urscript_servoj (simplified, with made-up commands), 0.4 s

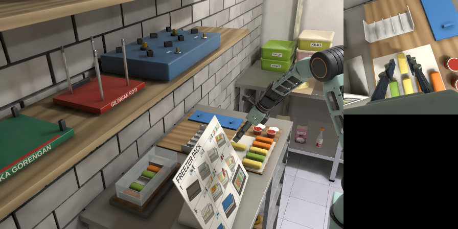R joints 24 24 -21 109 52 36 -82, 509 -305 82, 49 -1 -87, 0 -100 1, 42. Torso joints 340. Base. Camera 169 881 825, 45 -77 -46, -87 -48 -5
servoj([0.4212, 0.4237, -0.3733, 1.8989, 0.9048, 0.6307, -1.4277])
rq_move(178)
set_torso([0.340])
set_base([0.000, 0.000, 0.0000])

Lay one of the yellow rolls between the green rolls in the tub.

servoj([0.4265, 0.4385, -0.3666, 1.8949, 0.9142, 0.6238, -1.4364])
set_base([0.000, 0.000, -0.0001])
